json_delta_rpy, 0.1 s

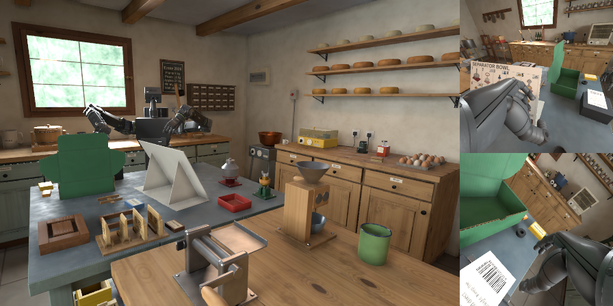R 618 -303 121, 0 0 -100, 62 -79 0, 62, tips 13 2 105, 20 76 106, 5 77 105, -8 34 56, -18 33 50. L 619 138 282, -15 -57 -81, -97 26 0, 25, tips 13 -13 90, 14 -66 91, 5 -37 62, -8 -34 55, -18 -33 50. Base. Camera 2240 311 491, -97 14 -20, 13 99 2

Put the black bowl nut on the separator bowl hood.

{"base": {"forward": 8.7, "left": -9.1, "turn_left": 0.8}}
